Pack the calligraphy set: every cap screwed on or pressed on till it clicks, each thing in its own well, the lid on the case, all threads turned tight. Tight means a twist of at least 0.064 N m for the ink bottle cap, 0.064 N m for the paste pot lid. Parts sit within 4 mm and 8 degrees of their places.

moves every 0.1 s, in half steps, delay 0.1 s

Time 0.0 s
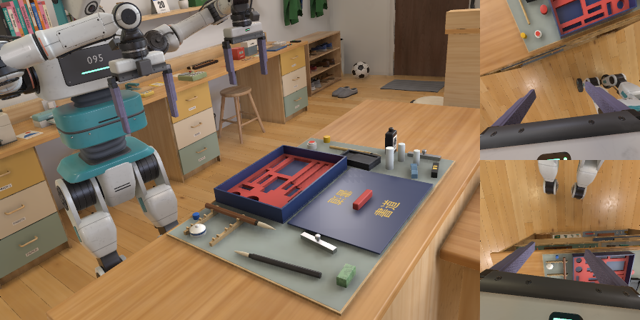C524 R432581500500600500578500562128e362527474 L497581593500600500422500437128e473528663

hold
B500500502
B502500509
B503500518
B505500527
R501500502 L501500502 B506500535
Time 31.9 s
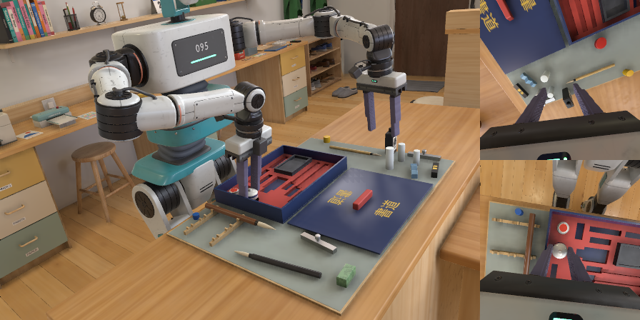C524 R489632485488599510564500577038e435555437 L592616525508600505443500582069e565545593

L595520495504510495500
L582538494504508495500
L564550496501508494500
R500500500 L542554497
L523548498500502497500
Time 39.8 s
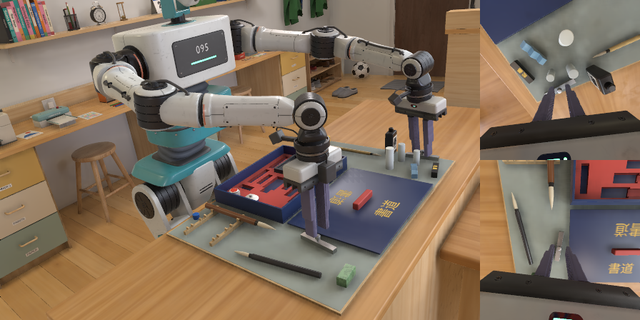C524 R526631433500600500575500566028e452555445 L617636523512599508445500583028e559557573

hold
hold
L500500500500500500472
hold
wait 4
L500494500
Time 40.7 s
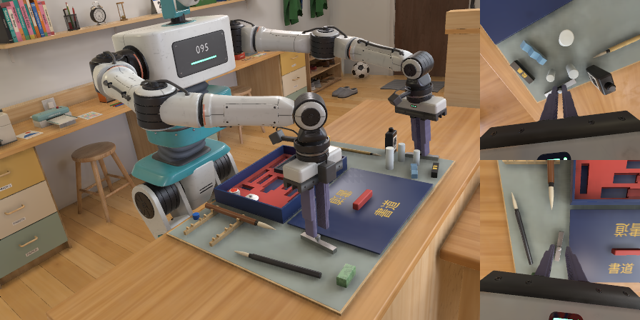C524 R526631433500600500575500566028e452555445 L617636523512599508445500583011e559557573

L500486500
L500468500
L498450501
L490438500500496500500
Re500502500 L476432500500490500500e510458525
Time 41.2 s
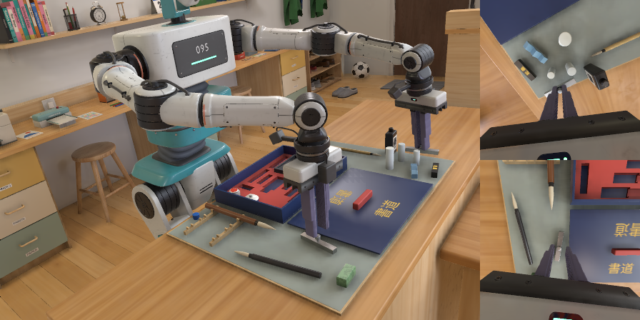C524 R526631433500600500575500566028e452555445 L617630523513599508445500584011e560554575

L454440499500484500500
L432458498501476502500
L414478498501470502500
L404494498501468502500
Re500502500 L399502497500466503500e504494522
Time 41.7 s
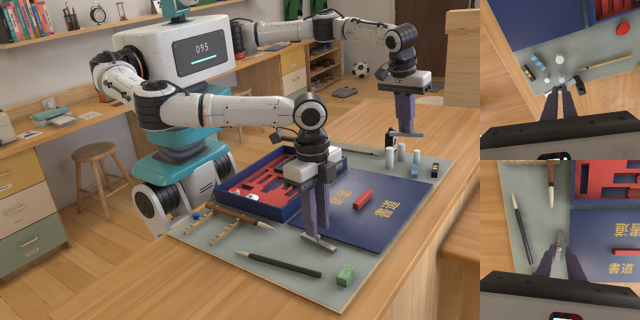C524 R526631433500600500575500566028e452555445 L602617523512599510431501572011e563546584

Re502494499 L396506496500464503500
L396508496501462502500
L396510496501464502500
L396512496500464503500
L396514496500464503500e499506491
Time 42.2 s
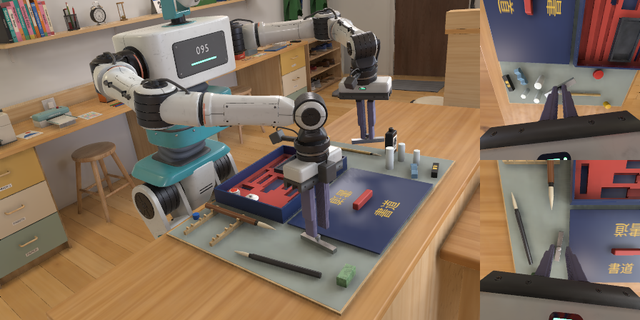C524 R526631433500600500575500566028e452555445 L574618522508599513411501546011e564546588

L395512495501464502500e498504484
L395512495501464502500e496504478
L396512496501464502500
L396510496500464503500
L396510496498462501500
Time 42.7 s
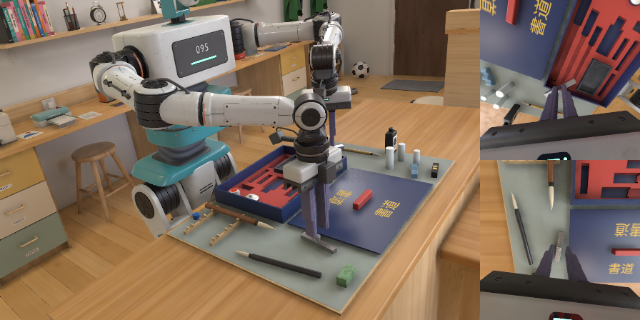C524 R526631433500600500575500566028e452554445 L546622521502599515401500513011e563548583

L398512495500462500500
L399512494501464502500
L398510495501464502500
L400512496500464500500e481508454
L402514495498466501500
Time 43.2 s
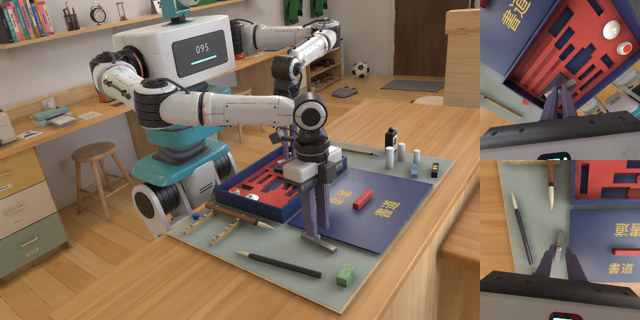C524 R526631433500600500575500566028e452554445 L517625520497599515402500479011e559552573

L413516496500470503500
L432520498501476502500
L454520499500484500500
L477518499498492501500
L492512499498496501500
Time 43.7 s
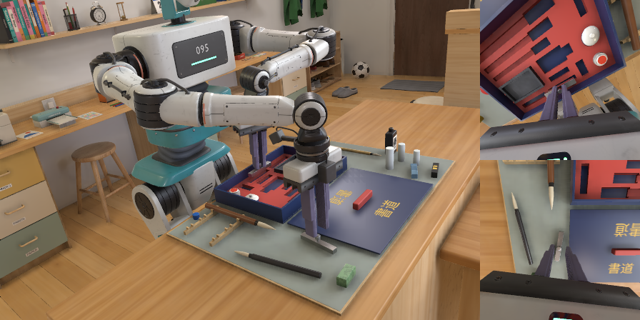C524 R526631433500600500575500566028e452555445 L497630519494599514410501456011e554556563

hold
hold
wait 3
L502500499
R500502500 L502502499500498500500
R499504498 L502504499
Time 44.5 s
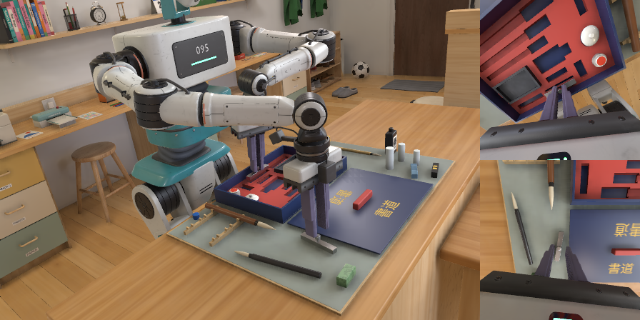C524 R526631433500600500575500566028e452555445 L496632519493599513411500454011e554557563

R498508497 L502504499
R498514497 L500506500
R499518498 L500510500
R500518500 L500512500
R502516499 L500510500
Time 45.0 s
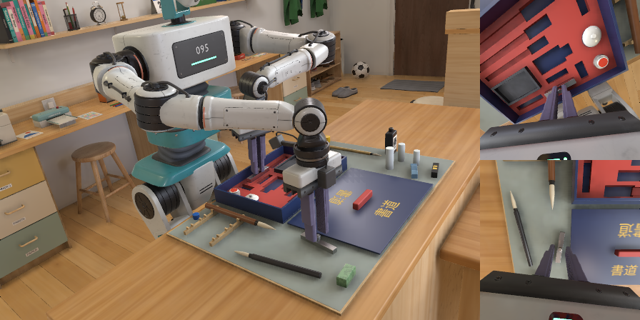C524 R525634433500600500575500566028e452556445 L496634519493599513412500453011e554558563

R500512500500500497500 L500506500
R500506500 L500504500
hold
hold
hold
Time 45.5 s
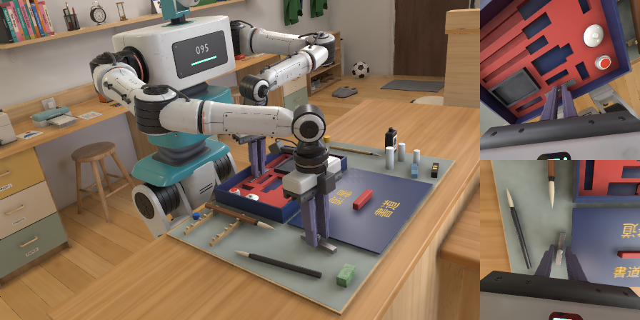C524 R525637433501600500575499566028e452557445 L496635519493599513412500453011e553559563

hold
hold
R500500500500500500472 L500502500500500500526
hold
hold
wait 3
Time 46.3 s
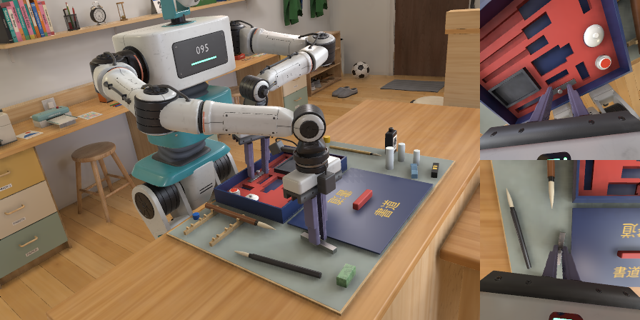C524 R525637433501600500575499566011e452557445 L496636519493599513412500453037e553559563

L500494500
L500486500
L509476499
L522468496500498497500
R500498500 L542466494499494496500
R500492500 L565472487496490495500
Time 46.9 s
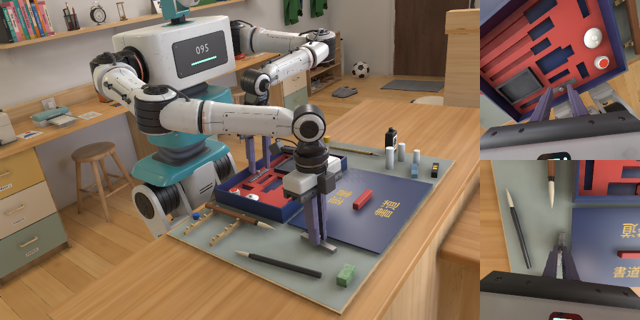C524 R525637433501600500575499566011e452557445 L498631519494599513412500453037e554556564

R499482508500504500500 L584480486495488494500
R497472520500508500500 L594488483496488491500e519476536
R496464535501514502500 L602492480495486489500
R494458556501520502500 L603494482493486490500
R493458575500528500500 L604494484493486490500
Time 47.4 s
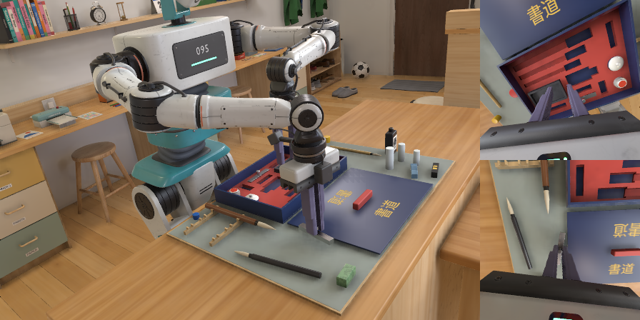C524 R525631437501600500579499561011e450555444 L521626514499600508418504443037e559551573

R488462585500532500500 L603494482493486490500
R487470591501534502500 L602494480493486490500
R488480593501536502500 L604494479492486489500e506486518
R489488594503536500500 L605492481492486489500
R487496594503536500500 L603492482491486491500
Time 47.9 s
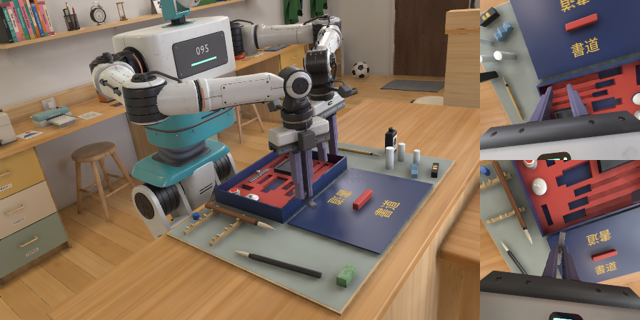C524 R522622460500600499594500535011e449550443 L549624509507600502427506432037e562549580

R487500594501538502500 L603494482491486491500
R489502594501538502500 L603494482491486491500
R489502594500536500500 L602494480491486491500
R487504594500536500500 L602496480491486491500e497498485
R488504593502536499500 L602504480490486490500e495498484
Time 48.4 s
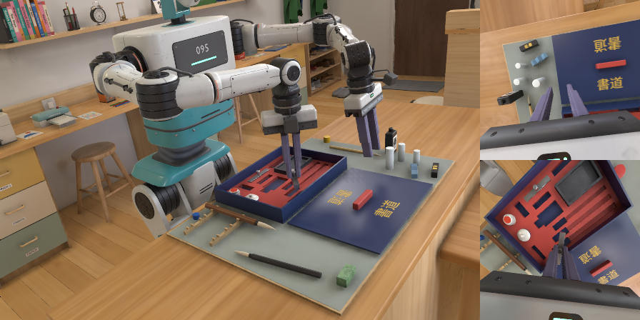C524 R519622486500600499600500501011e455550447 L578622504514599496437506422037e562549581

R488504593503536500500 L600512481490486490500
R488504593501536502500 L597522481491486491500
R488504593500536500500 L598528478490488493500
R488506593502538499500 L592530480490488493500
R488506593502538499500 L579526482491490491500
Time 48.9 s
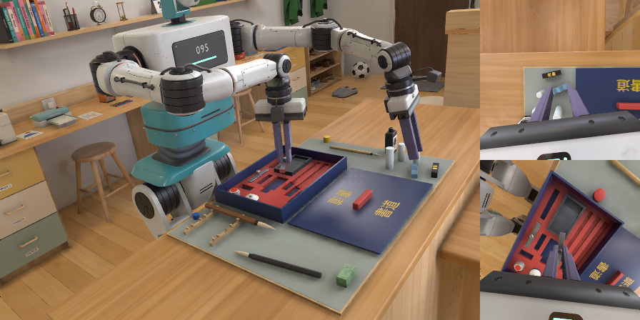C524 R516624512500600499595500468011e466552456 L606626499521597490448503415037e559552573

R489508590500534500500 L561520485492492493500
R490514584500532500500 L541514488495494496500
R492520567502528499500 L521508492
R493526547502520499500 L506504495
R497526530501512502500
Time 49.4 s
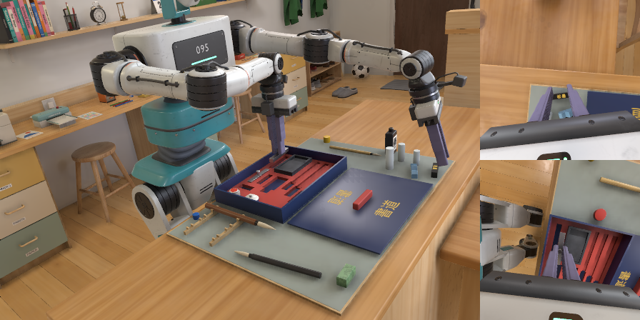C524 R513627535500600500580500440011e476555470 L620631496525596487454500411037e551557558

R499522516
R500514503
R499506498
hold
hold
